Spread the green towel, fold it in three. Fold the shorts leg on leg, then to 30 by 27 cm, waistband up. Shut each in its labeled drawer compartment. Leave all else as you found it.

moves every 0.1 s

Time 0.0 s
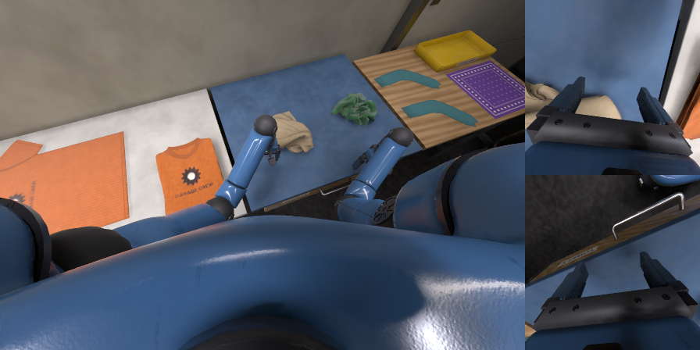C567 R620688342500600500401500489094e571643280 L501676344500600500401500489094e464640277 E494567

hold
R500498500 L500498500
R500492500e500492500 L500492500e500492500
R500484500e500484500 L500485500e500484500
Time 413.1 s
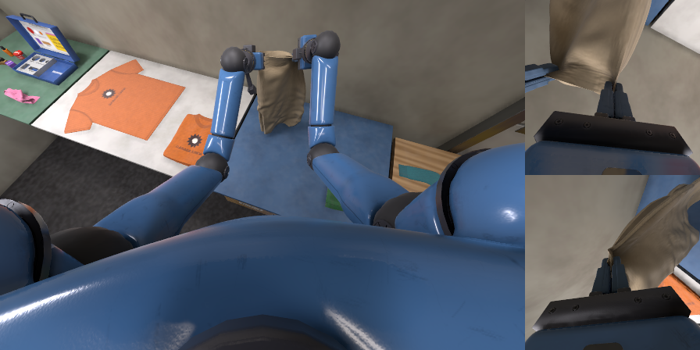C567 R531616429478562575510578438007e547624318 L495616423529552580404518523006e460621306 E494567

R498514492498498500500 L497514491498498500500
R495520488497500500500 L495521487497500500500
R493524484497500500500 L493526484496500499500
R493524482497500499500 L493525483497500499500
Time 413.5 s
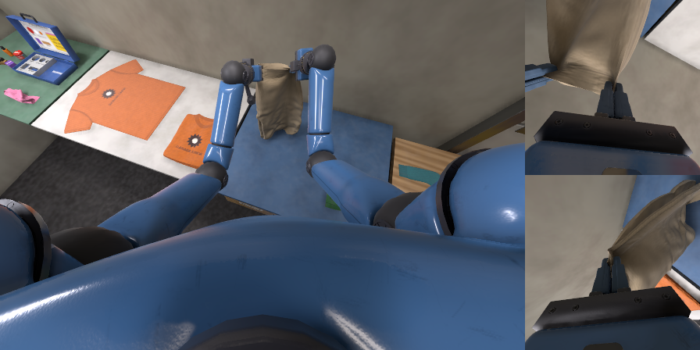C567 R529625424477565572510576435007e547628313 L493625418529556578404520521006e459626301 E494567

R494521481498501499500 L494521483497501500500
R494518481498503500500 L494518483497503500500
R494516481498503500500 L494516483498504500500
R494515480498503499500 L493515483498504500500
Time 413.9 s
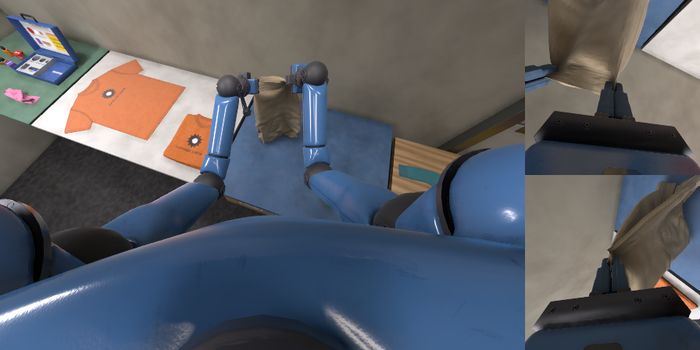C567 R526634415481568571508573432007e546634305 L490635410532559574405521525006e456632295 E494567

R492514479498504500500 L492514484498504500500
R491513478498504500500 L491513484498504500500
R491513478497504500500 L491512483498504500500
R492512477497504500500 L491512482498504500500
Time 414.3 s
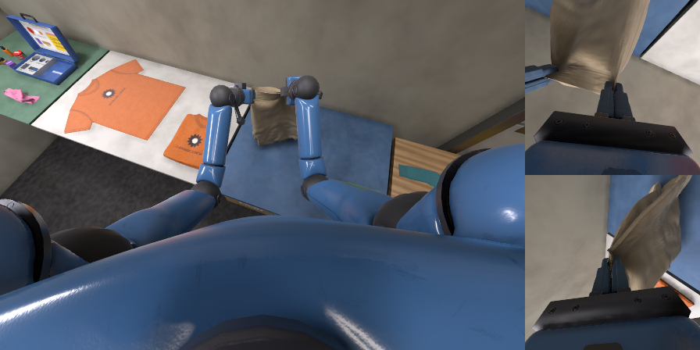C567 R523641405485571569504570429007e544639297 L487641402537561570407522530006e453636289 E494567

R491512476498504500500 L490511483498504500500
R491512476498504500500 L490511483498504499500
R491511476498504500500 L490511483498504499500
R491510477498504500500 L490511483498504500500
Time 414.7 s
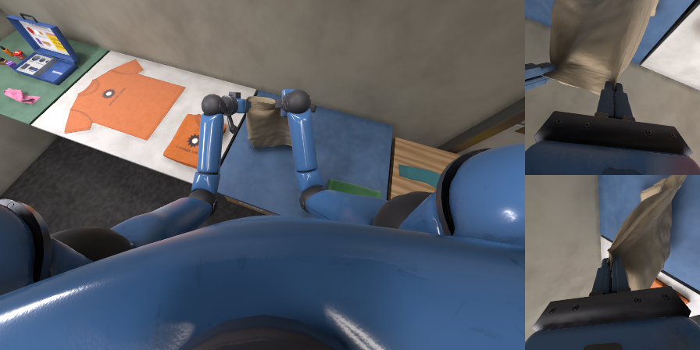C567 R519646395490572568499568427007e543643288 L482646395541563566409523535006e449640283 E494567

R491511477498504500500 L491511482498504500500
R491511477498504500500 L491511482498504500500
R491511477498504500500 L492511483497504501500
R492511477497504500500 L492511483497504501500
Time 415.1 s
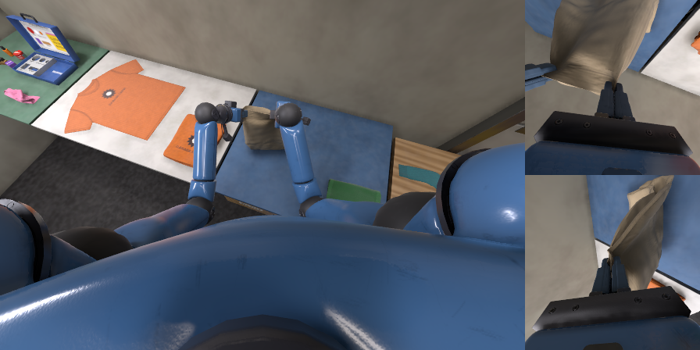C567 R515651384494574566495566425007e542645280 L478651387545565561411524539006e447642278 E494567

R492511477497504500500 L491511482498504500500
R491511477498504500500 L491511482498505500500
R491510477498504501500 L491510483498505501500
R491510477498504501500 L492510482498504501500
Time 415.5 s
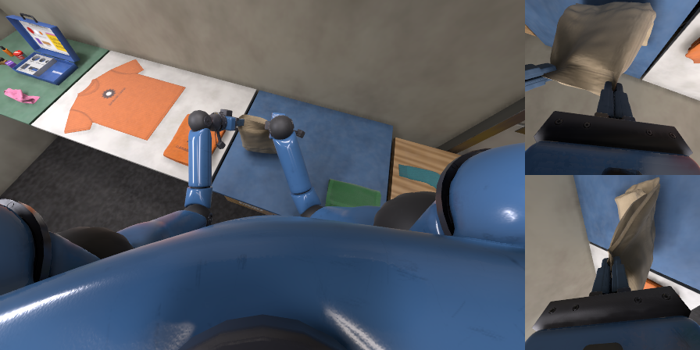C567 R511656374498577564489564424007e543647273 L475656379549567556414525545006e445644272 E494567

R491510477498505500500 L492510482497504500500
R491509477497505500500 L492509482497504500500
R491509476497504501500 L492509483498505501500
R491509476498504501500 L491510483498505501500
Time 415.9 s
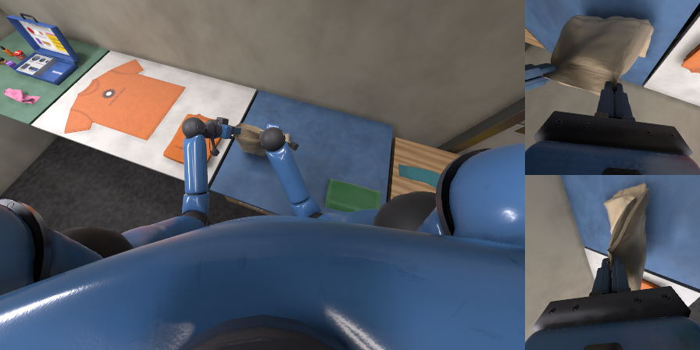C567 R507661364502579561484561422007e544648267 L471661371552570550417526550006e443646267 E494567

R491510477498504500500 L492509482498504500500
R491509477497505500500 L492509481498504500500
R491508477497505501500 L492508482498504500500
R492506481498503501500 L493506486498503500500
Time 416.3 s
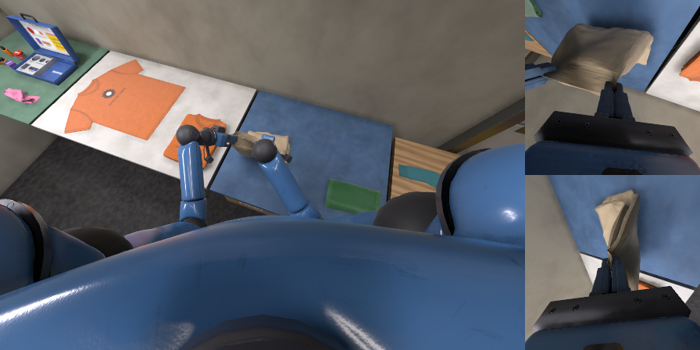C567 R503665354505581558478558422007e545649263 L467665364555571544420528554006e443647262 E494567

R495505487499502500500 L496505490498503501500
R498503493 L498502495
hold
hold
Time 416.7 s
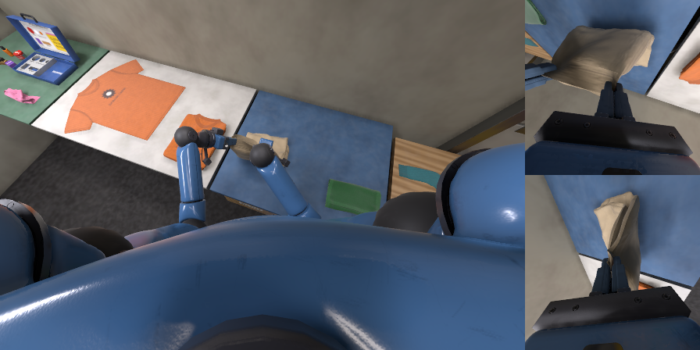C567 R502666351507581558477558422007e546649261 L467666362555572542421528555006e442648261 E494567

hold
hold
R500499499
hold
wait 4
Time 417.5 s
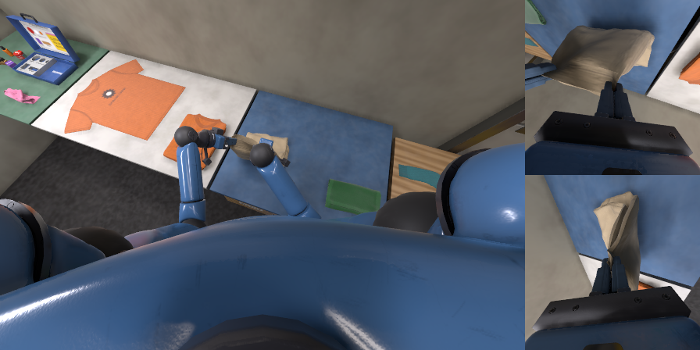C567 R502666351506581558477558422007e546649261 L467666362555572542421528555006e442648261 E494567

R498501496499501501500 L499502496
R496504491 L497505492499501500500
R494506486499501501500 L495507488498501500500
R492507482498502501500 L494508485498501501500
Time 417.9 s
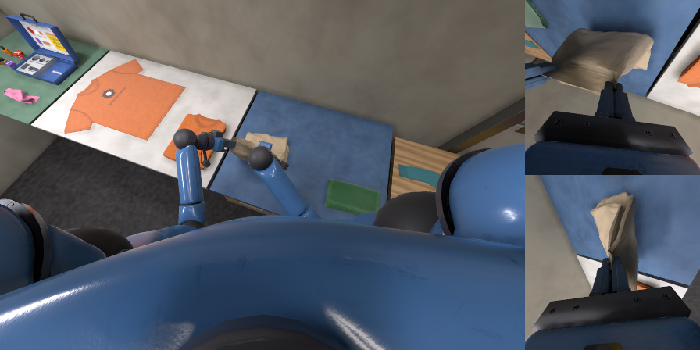C567 R500667348506582557476556421007e547649260 L465668359556573541422529555006e442648259 E494567

R492508481497502501500 L493509483498502501500
R493509481497502501500 L493509482
R492509481 L493509483498501500500
R492509481498501501500 L494509483497502501500
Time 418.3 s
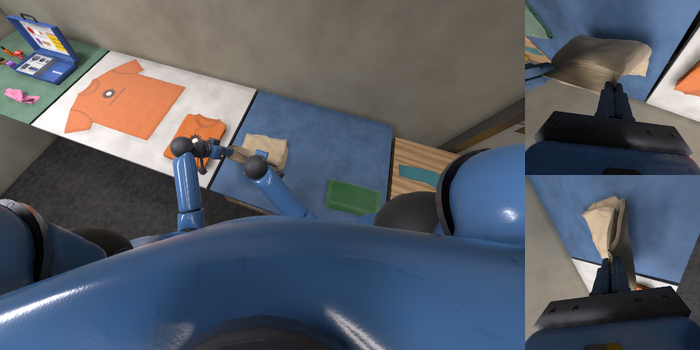C567 R497672339507584554473553420007e548649257 L463672351556574537423530556006e443649253 E494567

R492509481497502501500 L493509483
R492508481497502501500 L493509482498501501500
R492508481498501501500 L493508482497501500500
R492508481498500501500 L492508482497501501500
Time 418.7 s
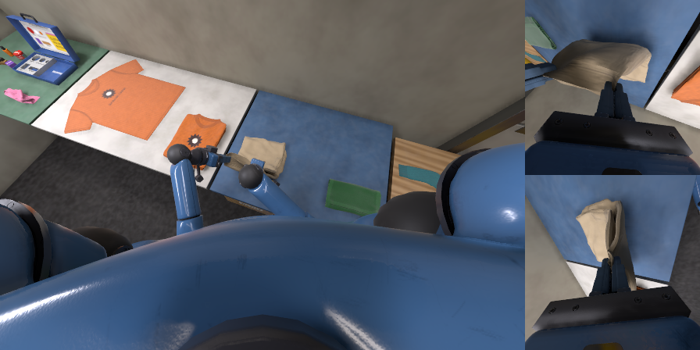C567 R493676331507586550470550419007e550649256 L459676343556576533424531557006e443649247 E494567

R492508481497500501500 L493508482
R492508481497501501500 L493509481498501501500
R492508481498501501500 L492508481497501501500
R492507481498500501500 L492508482
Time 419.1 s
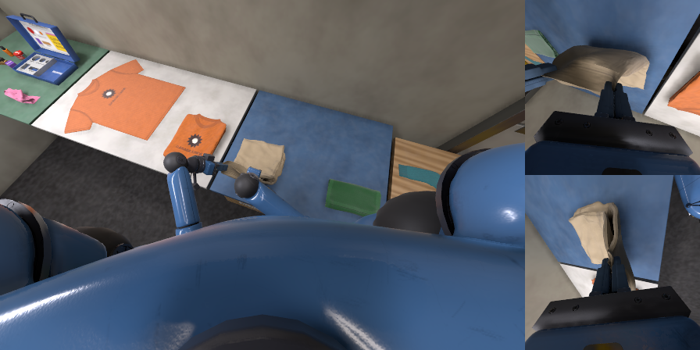C567 R490679323507588548469547417007e552649255 L456680335555578530424532557006e444649242 E494567

R494506485498500501500 L494506486499500501500
R495504489 L496504489498500500500
R498502494 L498502495499500500500
hold
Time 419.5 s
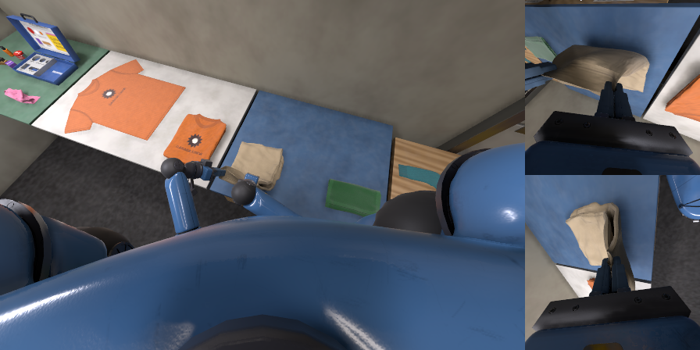C567 R488681318506588546469546417007e553649254 L454682331555579529424533556006e446649238 E494567

R500499500499500501500 L500500500
hold
hold
R500500500
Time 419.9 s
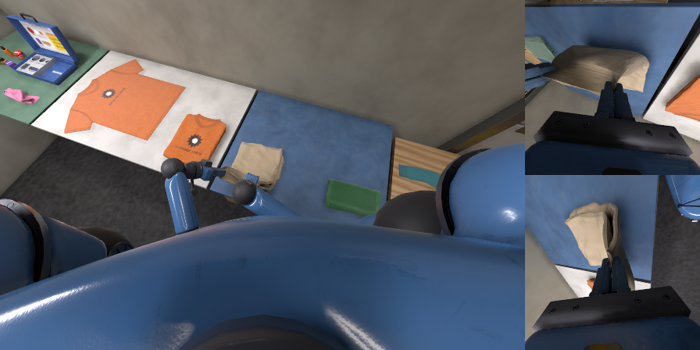C567 R488681317505589545468545416007e553649254 L454682330555579529424532556006e446649238 E494567

hold
hold
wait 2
R502499505499501500500 L502500505499500500500
R504500511498501500500 L504500511498501501500
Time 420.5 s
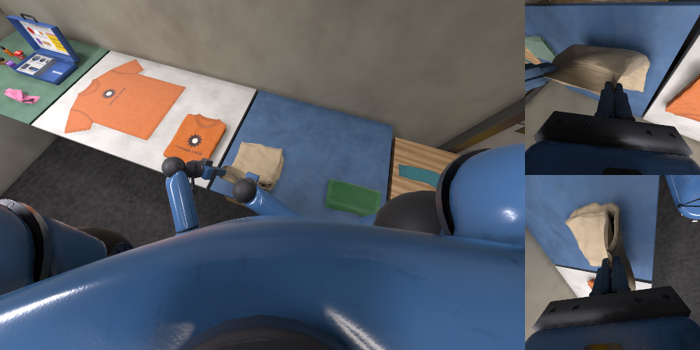C567 R488681319506589545468544416007e552649255 L454682331555579528424533556006e445649239 E494567

R506501517497501501500 L506500517497501502500
R507502521497501501500 L507501522496501502500
R508503523497501501500 L508502524496501501500
R508503523497501501500 L508502524496501501500
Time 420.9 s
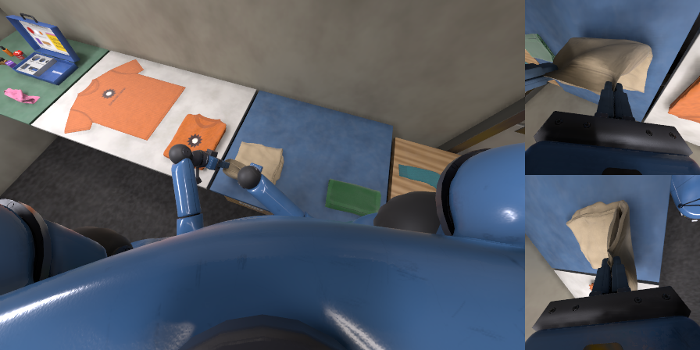C567 R491683329505591540466539414007e549649256 L458683342553582522424534555006e443649250 E494567

R508503522496501502500 L508502523497501502500
R508503522496501502500 L508503523497501502500
R508504522497501502500 L508504522496501502500
R508505521497501502500 L507505522496501502500
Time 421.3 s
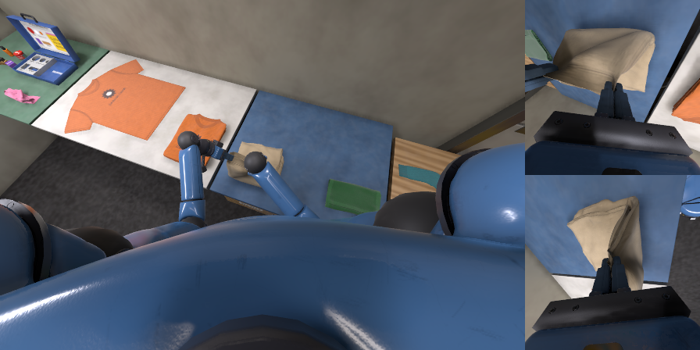C567 R495685339503594535464533413007e546649261 L461685352551584516424535554006e442647262 E494567

R507506521496501501500 L508506523497501501500
R507507521496501501500 L508507523497500501500
R508507521496501502500 L507508522496500502500
R507507520496501502500 L507508521496501502500
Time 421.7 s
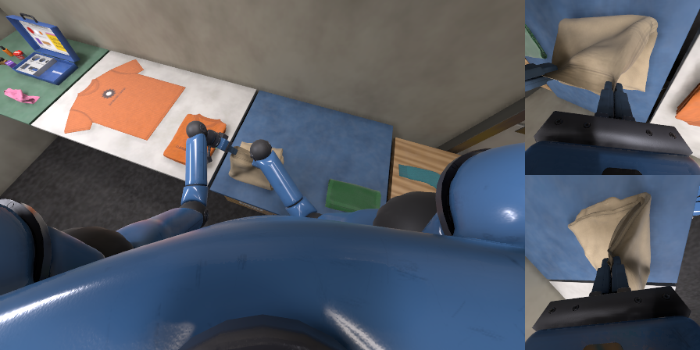C567 R498688348501596528462527411007e543648267 L465688362549586511424537553006e442644275 E494567

R505506516497501501500 L506506517497501501500
R504505511498501501500 L504505512498501501500
L502502505
R501499500
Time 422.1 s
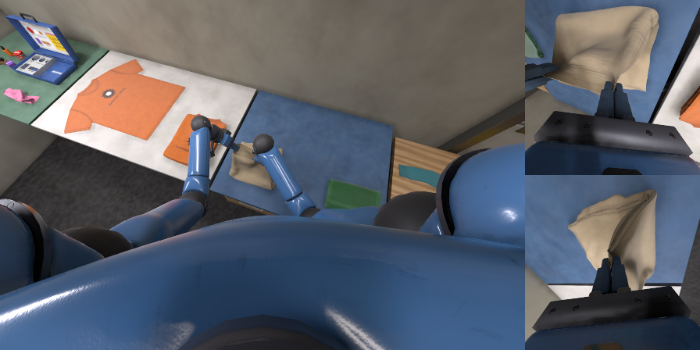C567 R499690352500597526461524411007e541647270 L466690367549587508424538553006e442640282 E494567

L500499499
hold
R500500500
R500502501 L500502500
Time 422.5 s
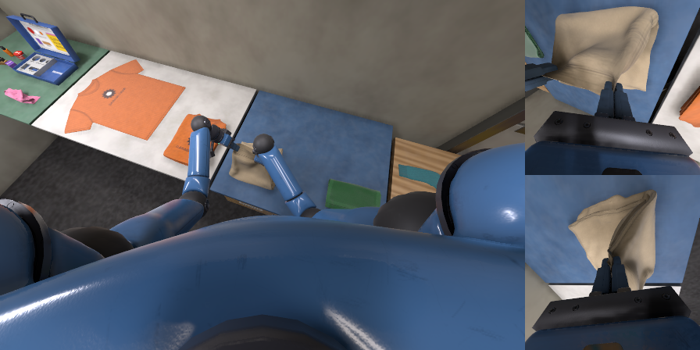C567 R500690352500597526461524411007e541648271 L466690367548587508424537553006e442640282 E494567

R500507500e500507500 L500507500e500507499
R500513500e500515500 L500514500e500515499
R500517499e500519500 L500517499e500519499
R500514500e500516500 L500514500e500516499
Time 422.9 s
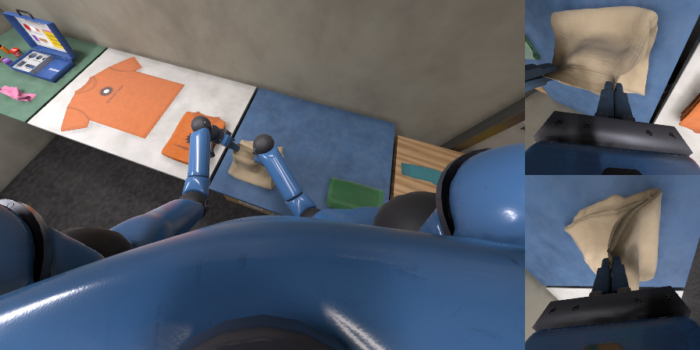C567 R499690352500597526461524411007e541648271 L466690367548587508424537553006e442640282 E494567

R500507500e500508500 L500507500e500509500
hold
hold
hold
